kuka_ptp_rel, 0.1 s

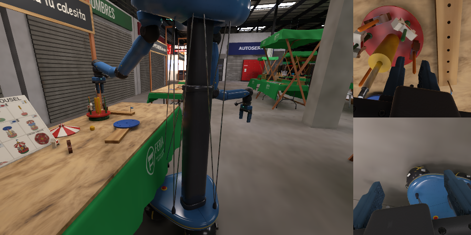R joints 96 -1 95 0 -94 4, 42 -563 771, 0 0 -100, -98 18 0, 94. L joints 31 46 61 0 -107 4, 595 526 981, 0 0 -100, 58 -82 0, 24. Torso joints 708. Base. Camera -927 484 1168, 88 -38 -28, -40 -92 1

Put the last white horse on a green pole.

L: PTP_REL {A1 1.85, A2 1.88, A3 -3.14, A4 -0.06, A5 1.11, A6 4.79}
L: GRIP(30.3)
